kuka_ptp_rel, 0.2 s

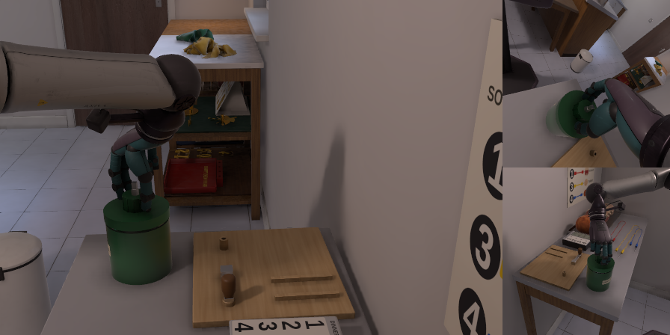R joints 45 70 77 87 -31 77 -93, 495 68 136, 1 1 -100, -53 85 0, 50, tips 15 14 124, 24 79 125, 6 79 125, -10 40 66, -22 39 60. Torso joints 717. Camera 573 -767 515, 12 92 -37, 99 -13 0

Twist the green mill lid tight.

PTP_REL {A1 -6.92, A2 1.34, A3 -0.22, A4 -5.58, A5 -4.20, A6 13.06, A7 -16.18}
GRIP(50.2)
